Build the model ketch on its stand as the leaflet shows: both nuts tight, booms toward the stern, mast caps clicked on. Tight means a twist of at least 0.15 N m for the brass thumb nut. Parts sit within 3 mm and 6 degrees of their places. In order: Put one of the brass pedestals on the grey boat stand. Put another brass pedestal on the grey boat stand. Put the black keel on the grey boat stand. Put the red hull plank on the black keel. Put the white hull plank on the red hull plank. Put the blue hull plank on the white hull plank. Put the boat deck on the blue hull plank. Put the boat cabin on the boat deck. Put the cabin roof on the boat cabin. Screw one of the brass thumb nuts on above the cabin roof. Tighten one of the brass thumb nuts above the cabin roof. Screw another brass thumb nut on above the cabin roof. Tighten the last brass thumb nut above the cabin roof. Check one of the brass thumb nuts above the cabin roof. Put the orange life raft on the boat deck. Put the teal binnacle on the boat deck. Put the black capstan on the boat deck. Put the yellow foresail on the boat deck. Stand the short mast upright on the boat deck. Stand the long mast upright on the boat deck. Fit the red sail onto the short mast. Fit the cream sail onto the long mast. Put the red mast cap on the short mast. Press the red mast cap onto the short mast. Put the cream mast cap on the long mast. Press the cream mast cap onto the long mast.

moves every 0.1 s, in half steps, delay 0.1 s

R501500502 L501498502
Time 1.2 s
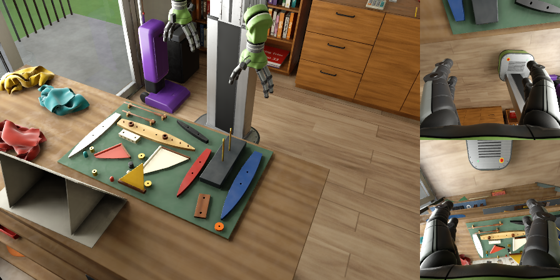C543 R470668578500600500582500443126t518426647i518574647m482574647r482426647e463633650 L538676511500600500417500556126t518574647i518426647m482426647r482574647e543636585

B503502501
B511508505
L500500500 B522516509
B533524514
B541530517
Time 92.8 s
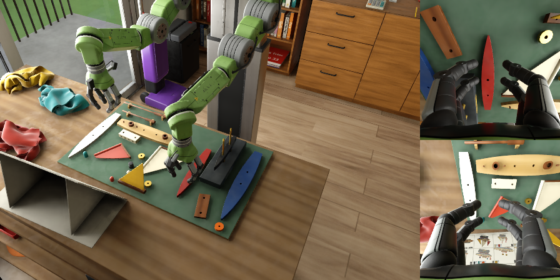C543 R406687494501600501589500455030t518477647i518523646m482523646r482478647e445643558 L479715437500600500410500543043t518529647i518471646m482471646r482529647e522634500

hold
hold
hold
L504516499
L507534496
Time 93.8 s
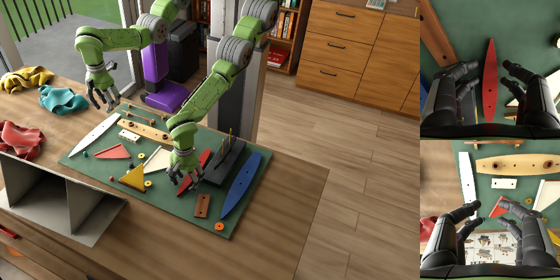C543 R405687494501600501589500455030t518477647i518523646m482523646r482478647e445643558 L480725436500600500410500543043t518529647i518471646m482471646r482529647e520634496

hold
hold
hold
Lt500497500i500502501m500502501r500498501
Lt500492500i500508500m500507500r500492500
Lt500488500i500512500m500511500r500488500
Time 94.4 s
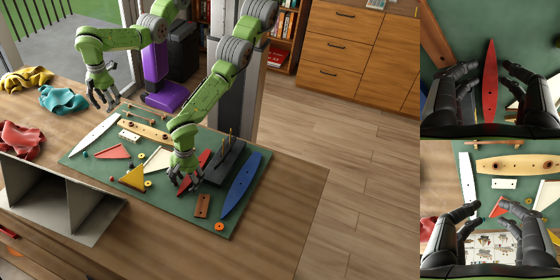C543 R406687494501600501589500455030t518477647i518523646m482523646r482478647e445643558 L480725436500600500410500543040t518528647i518471647m482471647r482529647e520634496

Lt500488500i500512500m500512500r500488500
Lt500495500i500507500m500511500r500489500
Lt500498500i500505500m500499500r500501500
Lt500494498i500507497m500509497r500491497
Lt500485494i500520491m500522491r500478491
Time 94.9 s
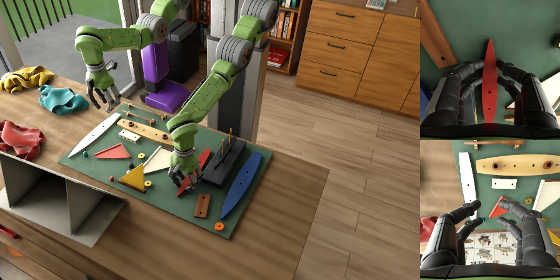C543 R406687494501600501589500455030t518477647i518523646m482523646r482478647e445643558 L480725436500600500410500543019t518517647i518482647m482478647r482522647e520634496

Lt500477489i500530484m500533484r500466484
Lt500476488i500532483m500535483r500465483
Lt500477488
hold
Lt500478489
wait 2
L503482503
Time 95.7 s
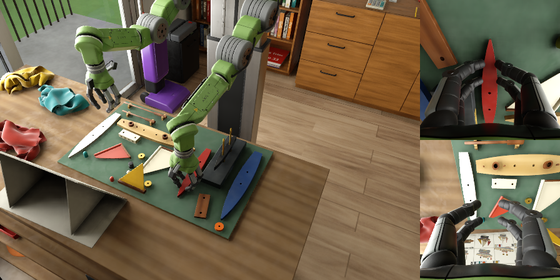C543 R406687494501600501589500455030t518477647i518523646m482523646r482478647e445643558 L480726436500600500410500543015t519515646i518484646m482479646r482520646e520634496

L505458505
L513430513t500480490i500529485m500532485r500469485
L527412526t500478489i500532483m500534483r500466483e531516542
L536402537
L540400540
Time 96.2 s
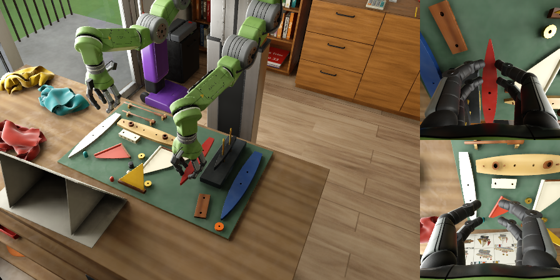C543 R406687494501600501589500455030t518477647i518523646m482523646r482478647e445643558 L484707441499600499410500543015t519515646i518484646m482479646r482520646e527637506

L543404541
L543408541
L545416541
L545428541504502499500
L540452540
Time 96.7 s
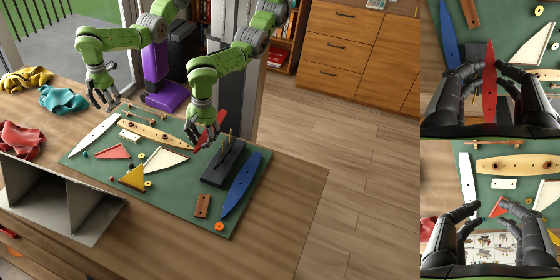C543 R406687494501600501589500455030t518477647i518523646m482523646r482478647e445643558 L496684452499600499410500544015t519515646i518484646m482479646r482520646e536634518

L536476537
L529512526
L518538516
L510540508t500481491i500528486m500531486r500470486
L505530505t500485494i500523490m500525490r500475490
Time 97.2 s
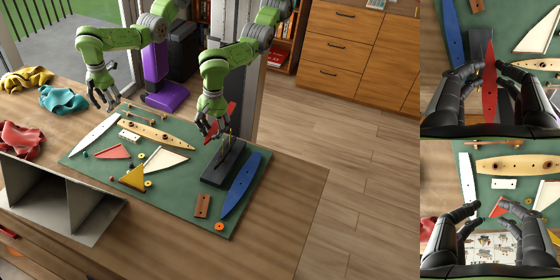C543 R406687494501600501589500455030t518477647i518523646m482523646r482478647e445643558 L502687457499600500410499544015t519515646i518484646m482479646r482520646e541636524

L503514503
Lt500485493
L501498504t500484493
hold
hold
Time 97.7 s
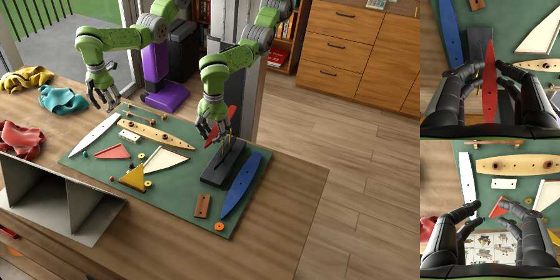C543 R406687494501600501589500455030t518477647i518523646m482523646r482478647e445643558 L502689458500600500410500544015t519515646i518484646m482479646r482520646e541637524

hold
hold
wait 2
L507500488
L513500476502502500500
L515502470502502501500
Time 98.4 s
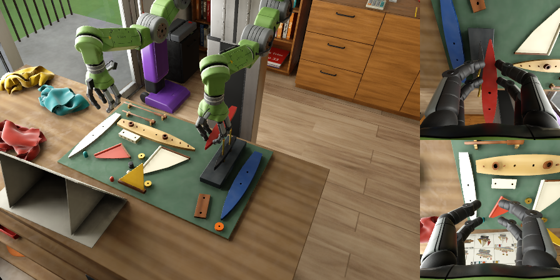C543 R406687494501600501589500455030t518477647i518523646m482523646r482478647e445643558 L503689455500600501411499545015t519515646i518484646m482479646r482520646e540637522

L517504467503502503500
L516506472
L511506479
L508504490500500500500
hold
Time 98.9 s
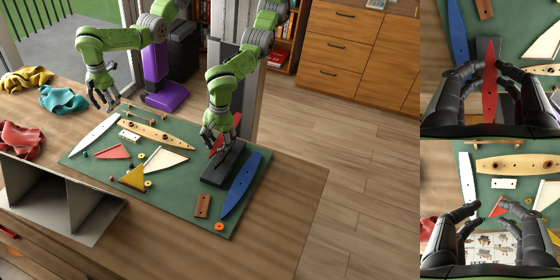C543 R406687494501600501589500455030t518477647i518523646m482523646r482478647e445643558 L507691448498600503411497545015t519515646i518484646m482479646r482520646e540636516

hold
hold
hold
hold
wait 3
L500498502500500502500
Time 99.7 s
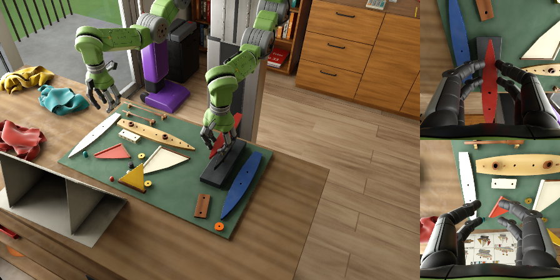C543 R406687494501600501589500455030t518477647i518523646m482523646r482478647e445643558 L507691448498600503411497545015t519515646i518484646m482479646r482520646e540636516

Le499506496
L500504502500500502500
L502508501
L502508501
L500508502
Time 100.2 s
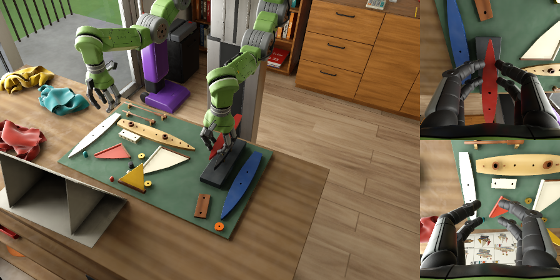C543 R406687494501600501589500455030t518477647i518523646m482523646r482478647e445643558 L507693448497600503411496546015t519515646i518484646m482479646r482520646e540638516

L500506502
hold
hold
hold
L500502502
L500506502
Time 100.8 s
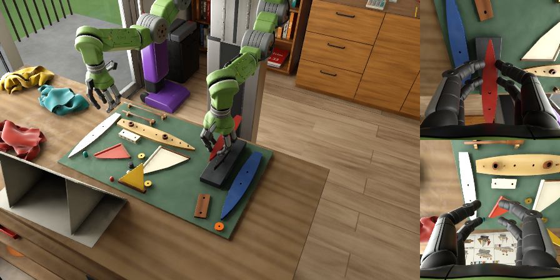C543 R406687494501600501589500455030t518477647i518523646m482523646r482478647e445643558 L506694448497600503411496545015t519515646i518484646m482479646r482520646e540638516

L500508502
L502508501
hold
hold
L500498502
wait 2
L500508502
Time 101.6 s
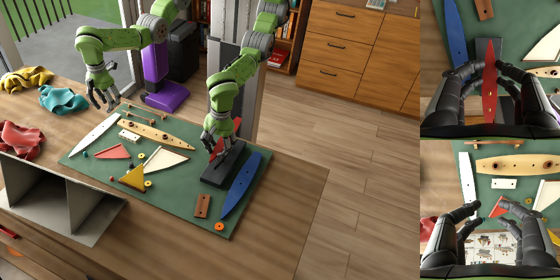C543 R406687494501600501589500455030t518477647i518523646m482523646r482478647e445643558 L506696448497600503411496545015t519515646i518484646m482479646r482520646e540639516

L502518501
L502522501
L500522502
L500524502
L500522502
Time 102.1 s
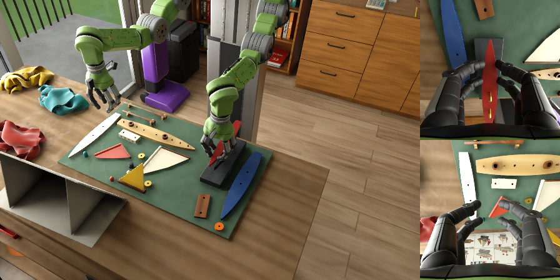C543 R406687494501600501589500455030t518477647i518523646m482523646r482478647e445643558 L506701448497600503411496545015t519515646i518484646m482479646r482520647e540641516

L500522502
L502522501
L502522501
L500522502
L500522502
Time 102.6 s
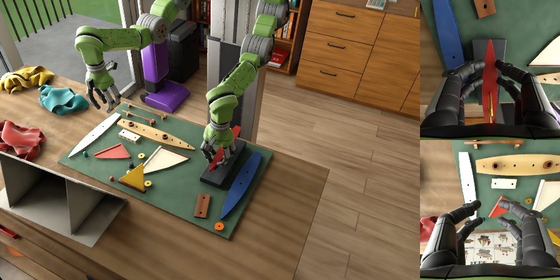C543 R406687494501600501589500455030t518477647i518523646m482523646r482478647e445643558 L506708448497600503411496545015t519515646i518484646m482479646r482520647e540643516

L500518502t499484493i501523490m501525490r501475489
L500508502i501523490m501525490r501475489
Li501523490m501525490r501475489
Lt500484493i501523490m501525490r501475490
hold
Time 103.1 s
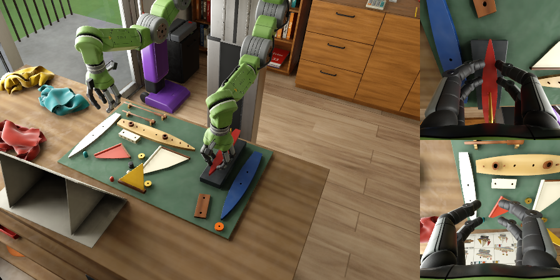C543 R406687494501600501589500455030t518477647i518523646m482523646r482478647e445643558 L506711448497600503411496545016t518515646i518484646m482479646r482520646e540644516

Lt500488495i501517493m501519493r501481493
Lt500496498i500506498m500507498r500493498
Lt500501500i500499500m500499500r500501500
Lt500501500i500499500m500499500r500501500
Lt500501500i500499500m500499500r500501500
L502500501t500502500i500498500m500498500r500502500
Lt500507500i500494500m500495500r500505500
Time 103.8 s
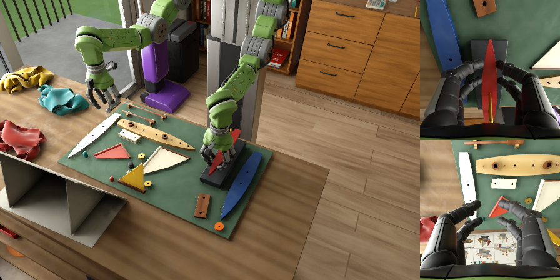C543 R406687494501600501589500455030t518477647i518523646m482523646r482478647e445643558 L506711448497600503411496545020t518518647i518481646m482477647r482523647e540644516

Lt500510500i500491500m500493500r500507500
L500498502t500507500i500493500m500496500r500505500
Lm500499500r500501500
Lt500501500m500501500
hold
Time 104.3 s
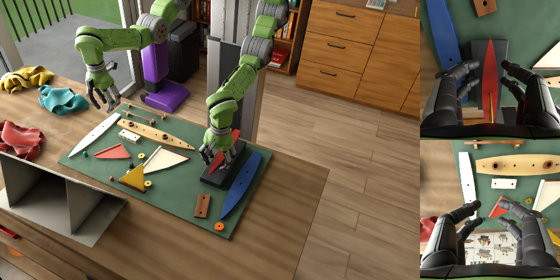C543 R406687494501600501589500455030t518477647i518523646m482523646r482478647e445643558 L507711448497600503411496545039t518527647i518473646m482472647r482528647e540644516

hold
R491514506t500494500i500505500m500506500r500494500 L500480502
R480530511t500489500i500511500m500511500r500488500 L504460499499502502500
R465550517t500487500i500513500m500513500r500486500 L518448481495512514500
R456568521i500510500 L536446462492522525500
R452576522 L551440449483530533500
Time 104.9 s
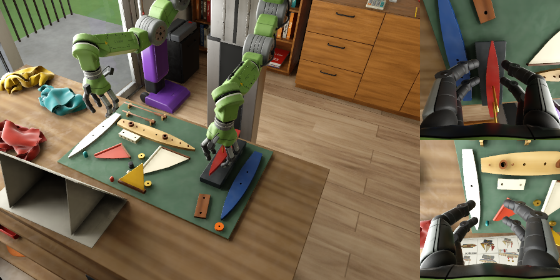C543 R398698497501600501589499455055t518464647i518535646m482535646r482465647e442647559 L510701443487599500416489553039t518528647i518473646m482472647r482528647e544642517

R452574522499502502500e491508504 L564436441474534537500e542510496
R458562521 L573434445465536535500
R467550518 L579430452459534528500
R477536514 L581428462454532521500
R484522510 L583426468450532516500
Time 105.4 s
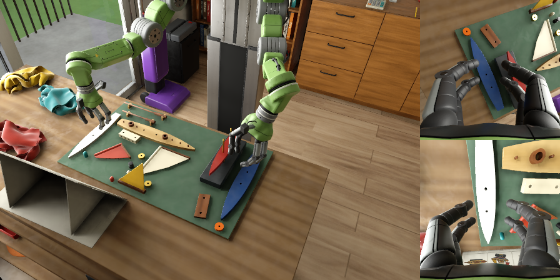C543 R388714502501600501589500454058t518463647i518537646m482537646r482463647e438648560 L529682428456587477442492581039t518528647i518473646m482472647r482528647e555644518

R491510506498500500500 L583426478449530510500
L585424486446526507500
L585424494445524501500
R502498501 L585422502441522496500
L581422513440520490500
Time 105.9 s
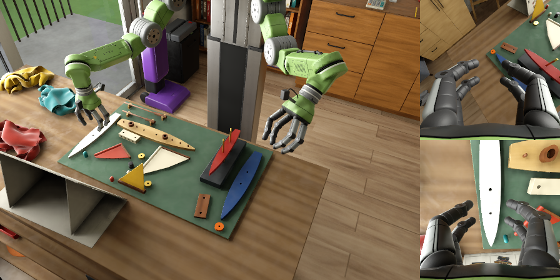C543 R387715502501600500589500454058t518463647i518537646m482537646r482463647e438648560 L554658424444564447465540585039t518528647i518473646m482472647r482528647e563646524

L579422520441518485500
L577422529441518479500
L574420536441516475500
L569420545440512471500
L564422552439512467500
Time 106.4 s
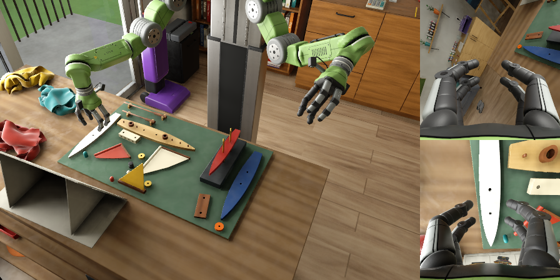C543 R387715502501600500589500454058t518463647i518537646m482537646r482463647e438648560 L572638432446542427488582557039t518528647i518473646m482472647r482528647e567649532

L558422560440510463500
L553424565441508459500
L544426570442506454500
L536432572446504453500
L524442566453502458500
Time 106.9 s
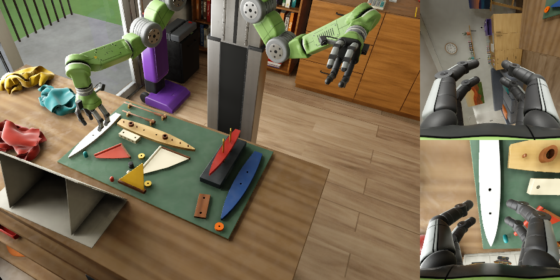C543 R387715502501600500589500454058t518463647i518537646m482537646r482463647e438648560 L586617449453519414528596505039t518528647i518473646m482472647r482528647e567651540

L515454554463500466500
L509468539473500474500
L504482526484502483500
L501492512492502494500
L501498504498500499500
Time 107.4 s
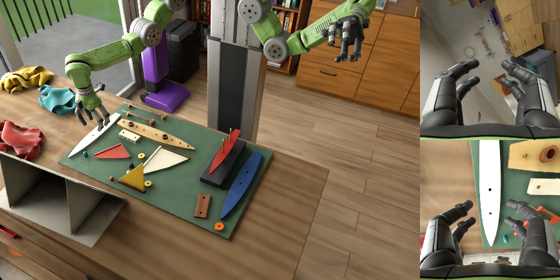C543 R387715502501600500589500454058t518463647i518537646m482537646r482463647e438648560 L588609458455509411548586485039t518528647i518473646m482472647r482528647e565653543

hold
hold
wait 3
R502500501
hold
hold
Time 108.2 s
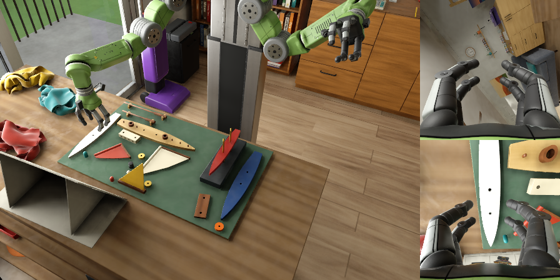C543 R387715502501600500589500454058t518463647i518537646m482537646r482463647e438648560 L589609458456509411548586485039t518528647i518473646m482472647r482528647e565653543

hold
R500516502
R502534500
R502540500
R500536502 L500498502
R500528502499502502500
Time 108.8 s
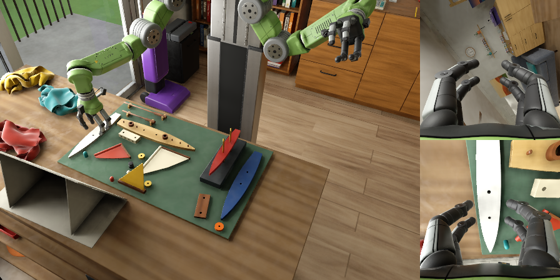C543 R387722502501600500589499454058t518463647i518537646m482537646r482463647e437649559 L589609458456509411548586485039t518528647i518473646m482472647r482528647e565653543

R500518502
R501510504
R501504504
hold
Rm500501501
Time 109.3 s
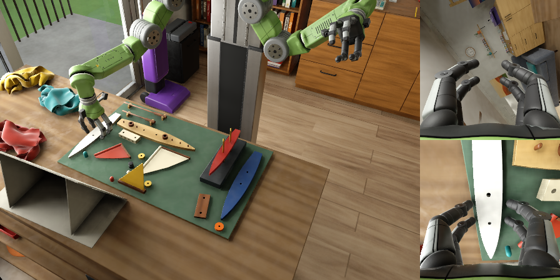C543 R387726502500600500589500454058t518463647i518537646m482537646r482463647e437650559 L589609458456509411548586485039t518528647i518473646m482472647r482528647e565653543

Rt500503500i500498501m500498501r500503500
Rt500509500i500492501m500492501r500509500
Rt500505500i500496500m500496500r500504500
Rt500504499i500491499m500491499r500508499
Rt500508498i500485497m500485497r500516496
Rt500513496i500477494m500478494r500525493
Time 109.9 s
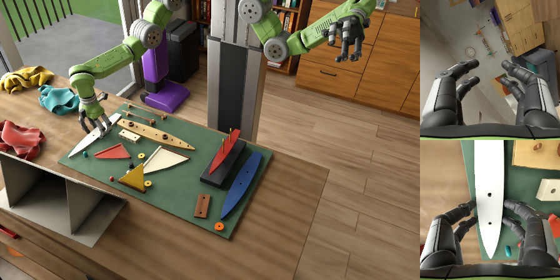C543 R387726502500600500589500453043t518470646i518530646m482529646r482467647e437650559 L589609458456509411548586485039t518528647i518473646m482472647r482528647e565653543

Rt500513496m500481494
Ri500483495m500485495
Rt500514496
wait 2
R504482501
R508458500
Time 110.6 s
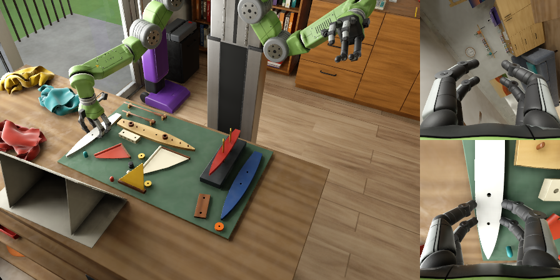C543 R387726502500600500588500453041t519470646i518528645m482526645r482468646e438650560 L588609458456509411548586485039t518528647i518473646m482472647r482528647e565653543

R525438494
R547434489
R572436483
R589444477
R598452472501498498500
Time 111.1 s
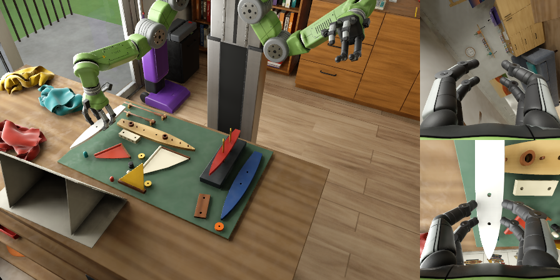C543 R399710499499600499589500454041t519471646i518528645m482527645r482470646e446650562 L589609458456509411548586485039t518528647i518473646m482472647r482528647e565653543

R602458471
R606462470
R606464470
R606466470
R606468470
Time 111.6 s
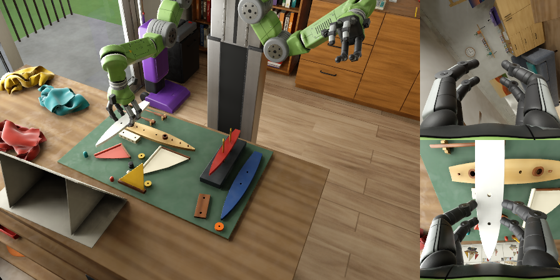C543 R427699490499600500589500454041t519471646i518528645m482527645r482470646e456650561 L589609458456509411548586485039t518528647i518473646m482472647r482528647e565653543

R606470470
R604472471
R606474470
R606476472
R605476473
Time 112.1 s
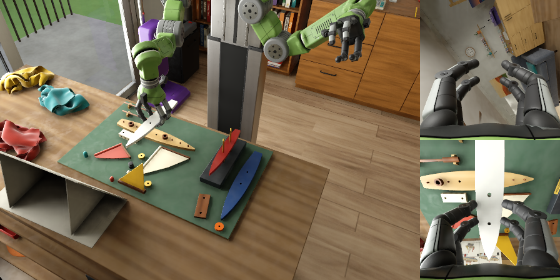C543 R456692482500600500589501454041t519471646i518528645m482527645r482470646e464647555 L589609458456509411548586485039t518528647i518473646m482472647r482528647e565653543

R605476473500498498500
R606478470
R606482470
R605486473i500482495r500520494
R601490474
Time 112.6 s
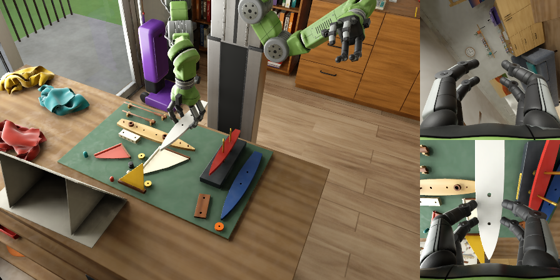C543 R486687473500600501589501455041t519471646i518528645m482527645r482470646e475642546 L589609458456509411548586485039t518528647i518473646m482472647r482528647e565653543

R587496477
R568504482
R545512489
R523514494
R508510500
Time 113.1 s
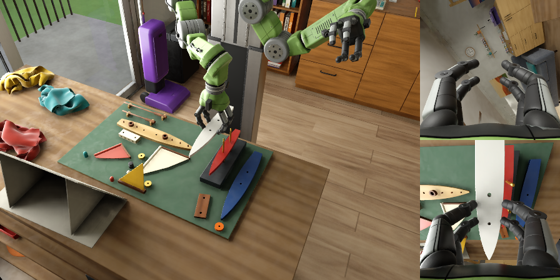C543 R505688467500600501589501455041t519471646i518528645m482527645r482470646e483640540 L589609458456509411548587485039t518528647i518473646m482472647r482528647e565653543

hold
hold
R497498503
hold
hold
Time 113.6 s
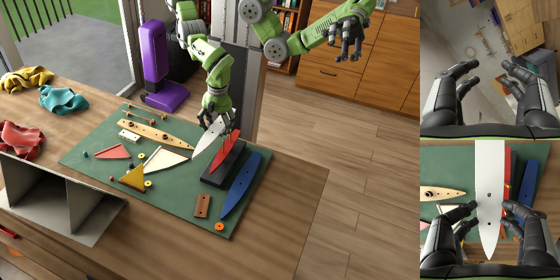C543 R505689467500600500589500455041t519471646i518528645m482527645r482470646e483640540 L589609458456509411548587485039t518528647i518473646m482472647r482528647e565653543

hold
R497498503
hold
hold
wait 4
R512500499500498500500
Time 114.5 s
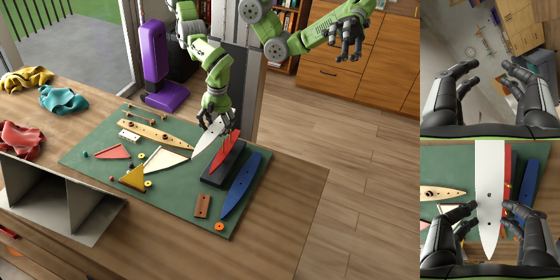C543 R505689467500600500589500455041t519471646i518528645m482527645r482470646e483640540 L589609458456509411548587485039t518528647i518473646m482472647r482528647e565653543

R526500496
R532500494498496500500
R534500494498494500500
R530506497
R524506498500498498500
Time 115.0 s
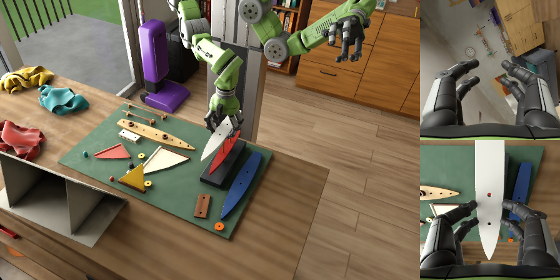C543 R513690465499600500591501458041t519471646i518528645m482527645r482470646e487637537 L589609458456509411548587485039t518528647i518473646m482472647r482528647e565653543

R513502501
hold
hold
R499498502
hold
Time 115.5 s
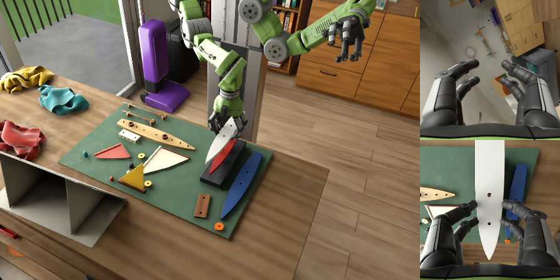C543 R515691465500600500591500459041t519471646i518528645m482527645r482470646e488637537 L589609458456509411548586485039t518528647i518473646m482472647r482528647e565653543

Ri501482495m501484496r501519495
hold
R499498502
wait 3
R499498502
R499502502
R499508502
R499510502
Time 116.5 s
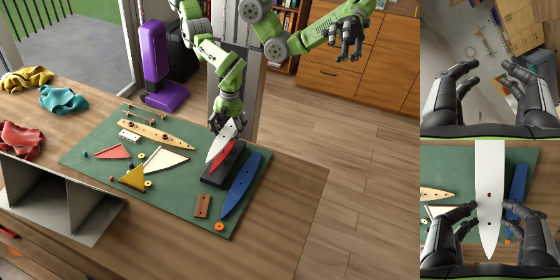C543 R515692465500600500591500459041t519471646i518528645m482527645r482470646e488637537 L589609458456509411548587485039t518528647i518473646m482472647r482528647e565653543

R499508502
hold
hold
hold
R499502502
R499506502
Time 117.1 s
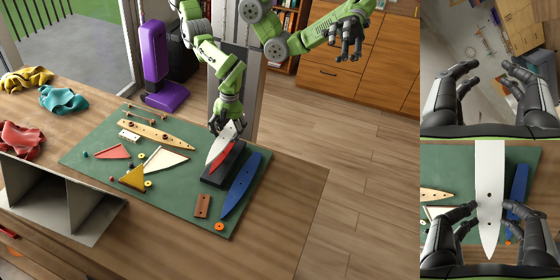C543 R515694465500600500591500459041t519471646i518528645m482527645r482470646e488638537 L589609458456509411548586485039t518528647i518473646m482472647r482528647e565653543

R499508502
R499508502
hold
hold
hold
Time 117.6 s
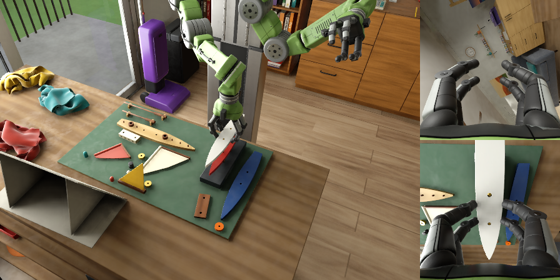C543 R515695465501600500591500459041t519471646i518528645m482527645r482470646e488638537 L589609458456509411548586485039t518528647i518473646m482472647r482528647e565653543

R498504500
R498502499
hold
R500500500
R500502502
R501502504
hold
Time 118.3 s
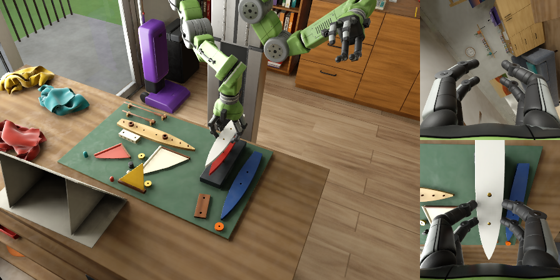C543 R515694464500600500591500458041t519471646i518528645m482527645r482470646e488638537 L589609458456509411548586485039t518528647i518473646m482472647r482528647e565653543

R499502506
R498502507i501482495m501484496r501519495
R495502505i501481494m501483495r501519495
R494496501i501481494m501483495r501519495
R496496499i501481494m501483495r501519495
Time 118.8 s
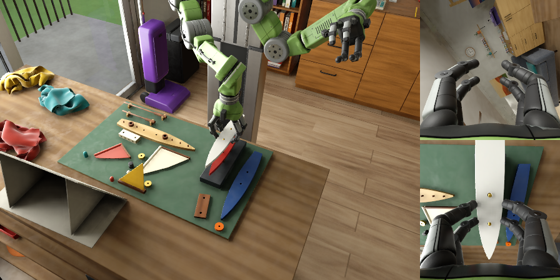C543 R515695465500600500591500459041t519471646i518529645m482527645r482470646e487638537 L589609458456509411548587485039t518528647i518473646m482472647r482528647e565653543

Ri501481494m501483495r501519495
R498498499i501481494m501483495r501519495
R500500500i501481494m501483495r501519495
R500502502t499513496i501481494m501483495r501519495
Ri501481494m501483495r501519495
